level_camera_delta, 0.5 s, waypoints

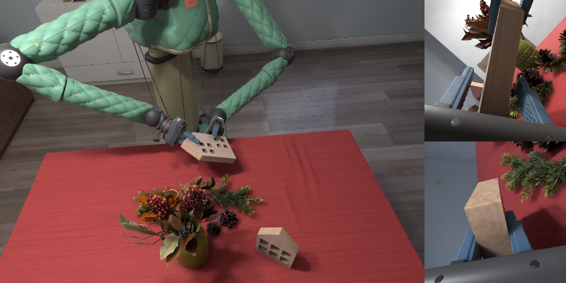R -111 858 779, 81 37 -47, -48 86 -15, 30. L -48 904 848, -14 -25 -96, -47 87 -16, 59. Camera 1049, -3 73 68, 100 5 0

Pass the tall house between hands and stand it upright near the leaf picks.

R500499500500500499470 L502505518500500500511
